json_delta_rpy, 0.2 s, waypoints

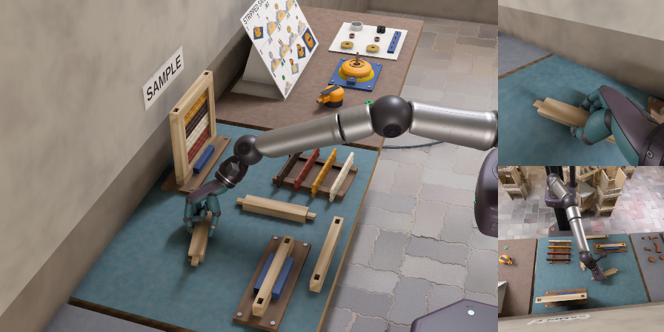R 784 344 868, -13 49 -86, 97 26 0, 15, tips 16 23 124, 17 64 125, 6 43 70, -10 40 62, -20 38 54. Base. Camera 221 1467 1999, 29 -75 -60, -94 -34 -2

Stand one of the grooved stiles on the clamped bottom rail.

{"arm": {"position": {"x": -2.0, "y": 1.1, "z": 31.4}, "rotation": {"roll": 0.8, "pitch": 0.5, "yaw": -0.2}, "grip": 0.01, "thumb": {"thumb_x": 2.6, "thumb_y": 33.8, "thumb_z": -12.2}, "index": {"index_x": 3.2, "index_y": -27.2, "index_z": -12.0}, "middle": {"middle_x": 0.0, "middle_y": 0.0, "middle_z": -0.1}, "ring": {"ring_x": 0.0, "ring_y": -0.4, "ring_z": -0.4}, "little": {"little_x": 0.0, "little_y": 0.0, "little_z": 1.0}}, "base": {"forward": 0.3, "left": 0.6, "turn_left": 0.0}}
